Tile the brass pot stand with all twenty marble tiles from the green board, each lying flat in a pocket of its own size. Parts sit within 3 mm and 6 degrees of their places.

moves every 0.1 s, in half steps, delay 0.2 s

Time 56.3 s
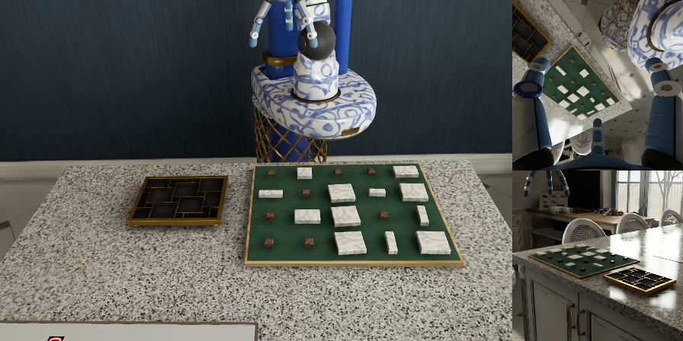C534 R514595522500600501594500534142t500418647i571541647m429541647e527538602

hold
B504496500
B513487500
B523477500
B529472500
B527474500
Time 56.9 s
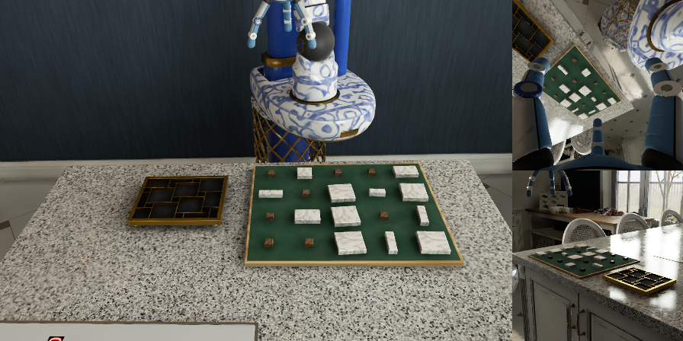C534 R512595518499600500594500534142t500418647i571541647m429541647e525538599

B518483500
hold
hold
hold
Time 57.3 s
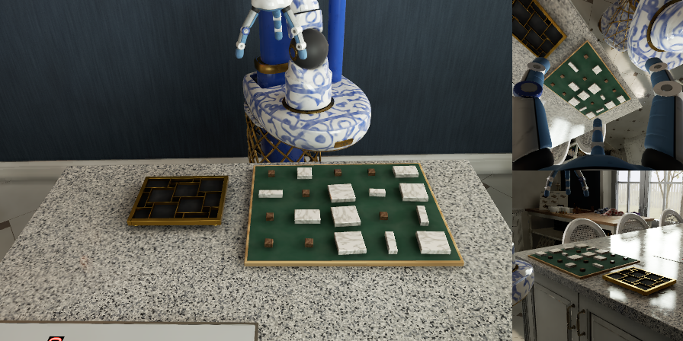C534 R506595505500600501594500534142t500418647i571541647m429541647e519538586

hold
hold
hold
hold
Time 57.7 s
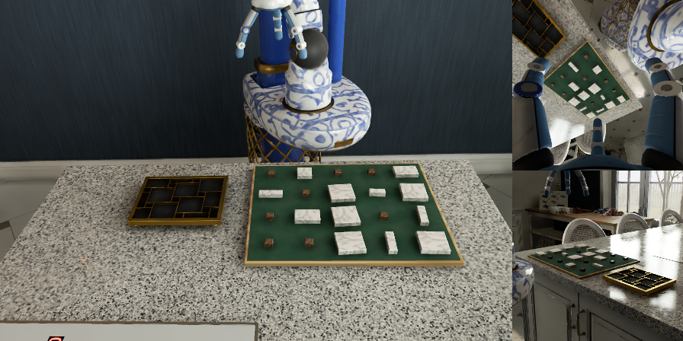C534 R506595505500600501594500534142t500418647i571541647m429541647e519538586

hold
R505510494500502500500t500505500i496498500m504498500
R511526489t500510500i491495500m509495500
R520552478500506500500t500512500i490494500m510494500
R529572469500508500500t500510500i491495500m509495500
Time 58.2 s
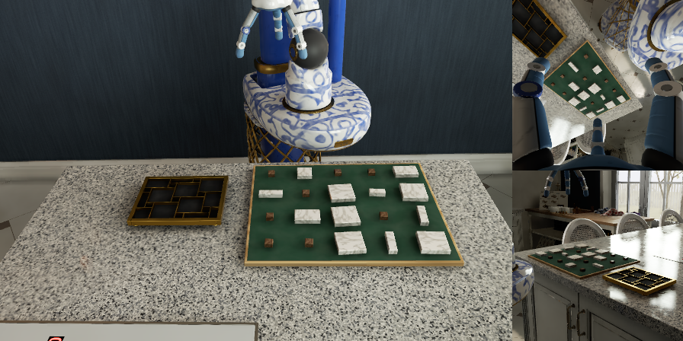C534 R507595505500600501594500533142t500419647i570540647m430540647e519538585

R538582462500510500500t500507500i491495500m509495500
R544582456498510500500t500505500i491495500m509495500
R547584452498510500500t500505500i491495500m509495500
R547584452498510500500t500506500i491495500m509495500
